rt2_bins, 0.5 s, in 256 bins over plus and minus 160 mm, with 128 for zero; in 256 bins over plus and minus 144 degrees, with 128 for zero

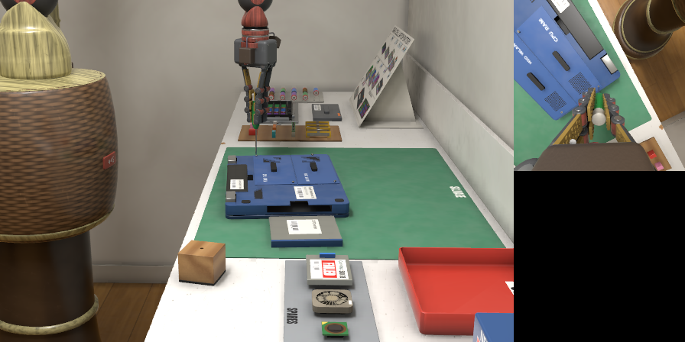R 497 188 134, -1 0 -100, -95 31 0, 13. Base. Camera 939 -1521 511, -24 93 -28, 97 25 -1

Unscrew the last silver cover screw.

0 129 126 129 128 128 182 255 128 128 128
